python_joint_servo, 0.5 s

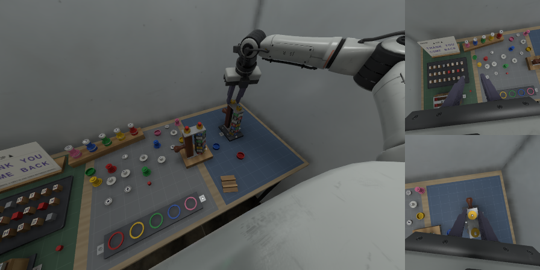R joints 103 56 -106 83 -94 75 45, 582 -401 989, 27 -9 -96, -30 -95 0, 34. L joints 126 73 -97 121 -83 93 48, 429 320 1135, 38 0 -93, 0 -100 0, 49. Torso joints 390. Base. Head -25 48. Camera 141 -33 1358, 61 -28 -74, -42 -91 0
right.servo_j([1.802, 0.985, -1.843, 1.451, -1.639, 1.305, 0.784])
right.gripper.move(0.034)
left.servo_j([2.202, 1.272, -1.701, 2.119, -1.454, 1.620, 0.843])
left.gripper.move(0.049)
torso.move(0.390)
base.move(0.000, 0.000, 0.000)
head.move(-0.438, 0.837)

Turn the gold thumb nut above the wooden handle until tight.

right.servo_j([1.737, 0.764, -1.787, 0.982, -1.410, 1.558, 0.129])
left.servo_j([2.203, 1.272, -1.701, 2.120, -1.453, 1.621, 0.844])
head.move(-0.437, 0.837)
